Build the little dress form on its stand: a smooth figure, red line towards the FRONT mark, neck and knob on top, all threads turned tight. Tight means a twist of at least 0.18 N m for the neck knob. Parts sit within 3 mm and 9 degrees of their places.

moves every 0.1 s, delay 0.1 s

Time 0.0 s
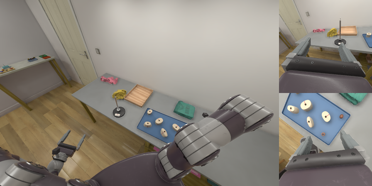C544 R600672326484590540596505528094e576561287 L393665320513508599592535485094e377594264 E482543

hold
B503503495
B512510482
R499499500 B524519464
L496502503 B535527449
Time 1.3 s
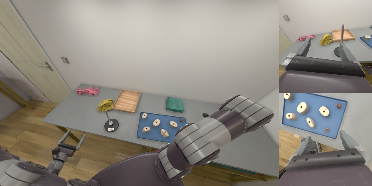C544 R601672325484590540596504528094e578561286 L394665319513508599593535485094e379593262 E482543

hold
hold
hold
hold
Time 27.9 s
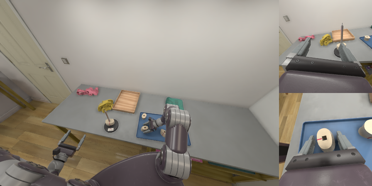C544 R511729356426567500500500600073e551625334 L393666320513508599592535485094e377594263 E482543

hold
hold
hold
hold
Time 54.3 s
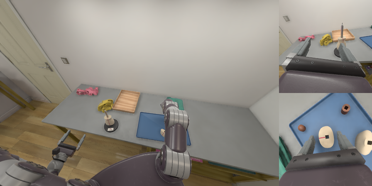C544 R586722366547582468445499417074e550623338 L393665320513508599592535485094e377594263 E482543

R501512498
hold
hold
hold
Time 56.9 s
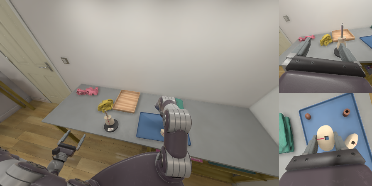C544 R574709367556582488478501402052e541607333 L393665320513508599592535485094e377594263 E482543

R476488502500481500500
R475488501500481500500
R475488502500481501500
R476489502500481501500
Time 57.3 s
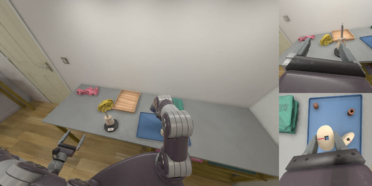C544 R563704368557582505507501400052e533600328 L393665320513508599592535485094e377594263 E482543

R476489502500481500500
R475489502500481500500
R476489502500482500500
R479491501499484500500
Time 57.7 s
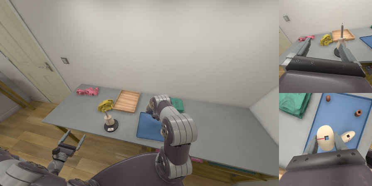C544 R552700369554582521535500406052e528594322 L393665320513508599592535485094e377594263 E482543

R485493500499488501500
R490495501500492501500
R487494501500490500500
R482491501500487500500
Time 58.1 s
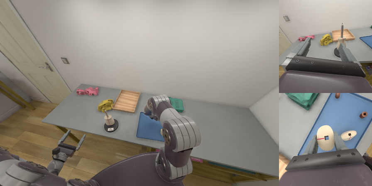C544 R545697370549582529551500414052e525590319 L393665320513508599592535485094e377594264 E482543

R478490501500484500500
R475489501500481500500
R474489501500481501500
R474488501500481501500
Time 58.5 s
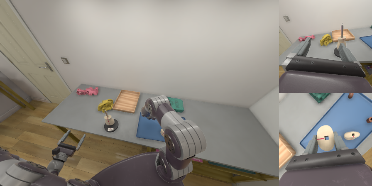C544 R535693371541582541571500430052e523587314 L393665320513508599593535485094e377594264 E482543

R474489501500480500500
R474489501500481500500
R475489501500482501500
R478490500500484501500
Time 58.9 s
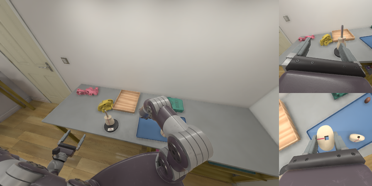C544 R523688371528582550588500452052e521583308 L393665320513508599592535485094e377594264 E482543

R484493500500488501500
R489494500500491500500
R487494500500490500500
R481491500500487500500e498493497
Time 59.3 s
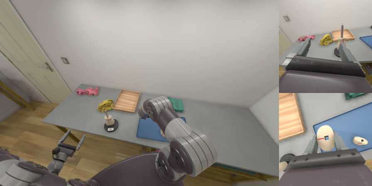C544 R516685371518582554595500469052e521580305 L393665320513508599592535485094e377594264 E482543

R476489500500483501500e498490498 Le500500500
R474489500500481501500
R474490499500481500500
R473488499500481500500
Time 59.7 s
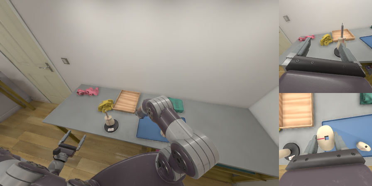C544 R505682372504582557600500493052e520578304 L393666320513508599593535485094e377595264 E482543

R473487499500480501500
R473488499500480501500
R475489498500482501500
R478490498500484501500
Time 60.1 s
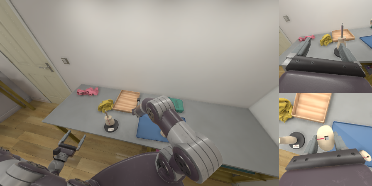C544 R493677371488582556598500522052e520576301 L393666320513508599593535485094e377595264 E482543

R484492499500488500500
R489494500500491500500
R487494499500490500500
R482491498500487501500
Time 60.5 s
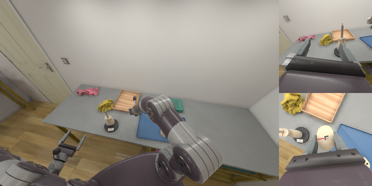C544 R486675371478582553592500539052e520574301 L393666320513508599593535485094e377595264 E482543

R477489498500484501500
R475488498500481500500
R474488497500480500500
R474488497500480501500
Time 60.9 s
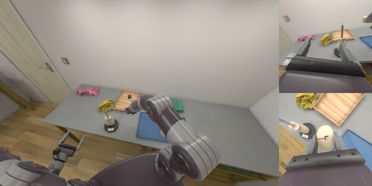C544 R475670371466582546580499561052e519573302 L393666320513508599593535485094e377595264 E482543

R474488497500481501500
R474488497500481501500
R474487497500480501500
R474488497500480500500
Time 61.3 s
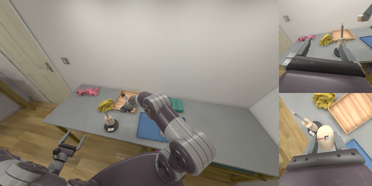C544 R464666369454582534559500581052e517573304 L393666320513508599593535485094e377595264 E482543

R474488497500481500500
R475487497500481501500
R475487496500481501500
R476488496500481501500
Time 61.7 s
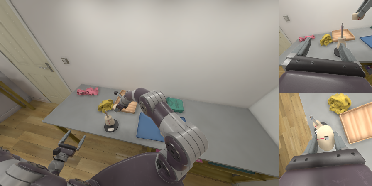C544 R452661368446582519533500594052e514574308 L393666320513508599593535485094e377595264 E482543

R481490497500485500500
R488493498500490500500
R495496498500494501500
R499497499500498501500
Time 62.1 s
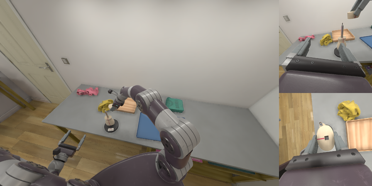C544 R445658367444583508515500599052e510576312 L393666320513508599593535485094e377595263 E482543

hold
hold
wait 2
R502500499
R503500499
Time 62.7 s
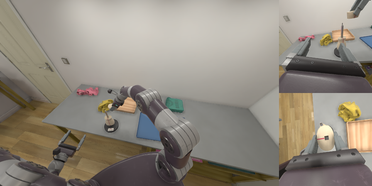C544 R444657367444582507513500599052e510576312 L393666320513508599593535485094e377595263 E482543

hold
hold
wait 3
R502498500
hold
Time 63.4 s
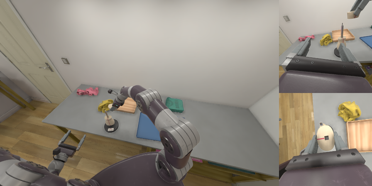C544 R445658367444582507513500599052e510576312 L393666320513508599593535485094e377595263 E482543

hold
hold
R495500498500498500500
R488500497500495500500
R477499496500490500500
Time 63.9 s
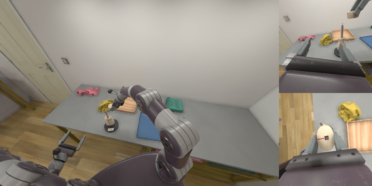C544 R444658367444582507512500599052e510576313 L393666320513508599592535485094e377595264 E482543

R469499495500487501500
R467502494500487501500
R471505494500488501500
R482509496500492501500
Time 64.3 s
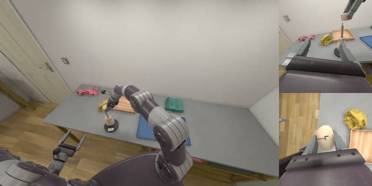C544 R432658365444583497495501600052e502582317 L393666320513508599593535485094e377595263 E482543

R495513498
R501515499
R502516499
R502519499
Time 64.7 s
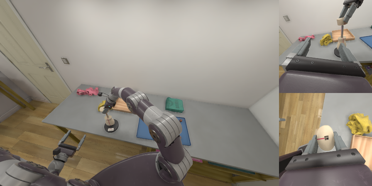C544 R427664364443582493488501599052e499587319 L393666320513508599592535485094e377595263 E482543

R501523499
R501531500
R501536500501500500500
R501532500
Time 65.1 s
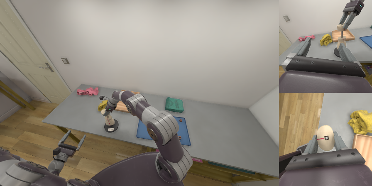C544 R427675365444582493488501599052e497594321 L393666320513508599592535485094e377595264 E482543

R501524499
R501517499
R501512499500500500518
R501506499
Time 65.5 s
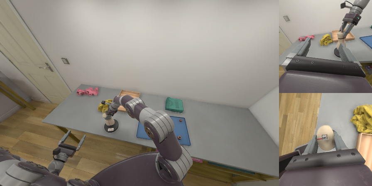C544 R427687364443582493488500599052e496601323 L393666320513508599592535485094e377595263 E482543

hold
R502499499
hold
hold
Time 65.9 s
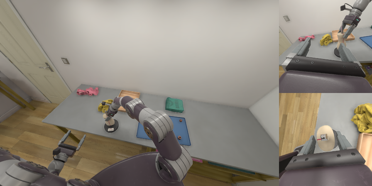C544 R427688364444582493488500599070e496602323 L393666320513508599593535485094e377595263 E482543

hold
R506496500
R512491501
R522484502
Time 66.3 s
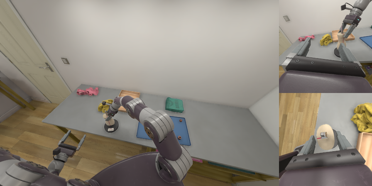C544 R428687365444582493488500599070e496602323 L393666320513508599593535485094e377595263 E482543

R532479502500501500500
R542481500500503498500e523476492
R551488497500505495500e525477488
R555500493500508492500
